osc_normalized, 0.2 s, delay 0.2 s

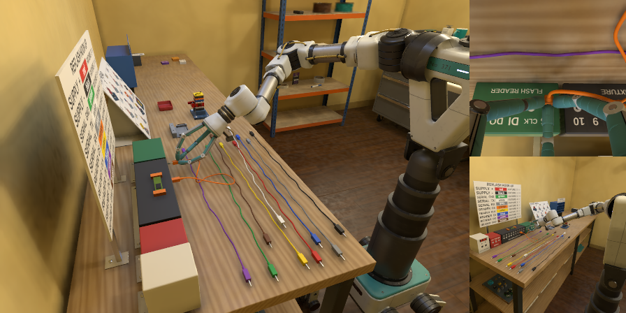R 742 -324 55, 78 2 -62, 29 87 39, 4, tips 0 -10 199, 9 8 199, -3 2 197. Base. Camera 836 505 567, -28 -80 -53, -94 33 0

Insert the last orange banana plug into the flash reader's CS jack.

[0.025, -0.002, 0.000, 0.000, 0.000, 0.000, 1.00, 0.000, 0.000, 0.000, 0.000, 0.000, 0.000, 0.000, 0.000, 0.000, 0.000, 0.000, 0.000]
